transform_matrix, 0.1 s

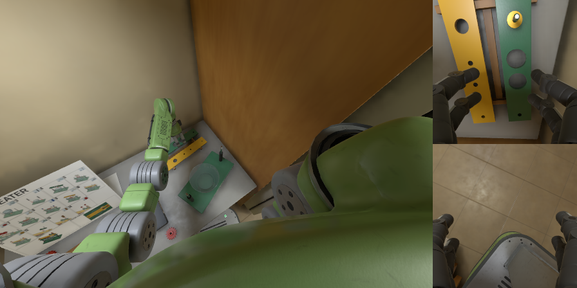R -170 -260 566, -40 -25 -88, -64 76 8, 126, tips 18 -74 147, 18 74 147, -18 74 147, -18 -74 147. L 592 36 943, -1 0 -100, 97 25 -1, 65, tips 19 41 146, 18 -41 147, -18 -40 147, -18 41 147. Base. Head -20 60. Camera 95 -24 1660, 47 -17 -87, -34 -94 0
right matrix: -0.650 -0.644 -0.403 -0.170 -0.600 0.760 -0.248 -0.260 0.466 0.081 -0.881 0.566; gripper: 0.126; thumb: 0.018 -0.074 0.147; index: 0.018 0.074 0.147; middle: -0.018 0.074 0.147; ring: -0.018 -0.074 0.147
left matrix: -0.251 0.968 -0.009 0.592 0.968 0.252 0.003 0.036 0.005 -0.008 -1.000 0.943; gripper: 0.065; thumb: 0.019 0.041 0.146; index: 0.018 -0.041 0.147; middle: -0.018 -0.040 0.147; ring: -0.018 0.041 0.147
base: 0.000 0.000 0.000
head: -0.348 1.048

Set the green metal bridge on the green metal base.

right matrix: -0.650 -0.644 -0.402 -0.170 -0.600 0.761 -0.249 -0.260 0.466 0.080 -0.881 0.566
left matrix: -0.361 0.933 -0.003 0.612 0.933 0.361 -0.002 0.057 0.000 -0.004 -1.000 0.930; thumb: 0.019 0.040 0.146; ring: -0.018 0.040 0.147
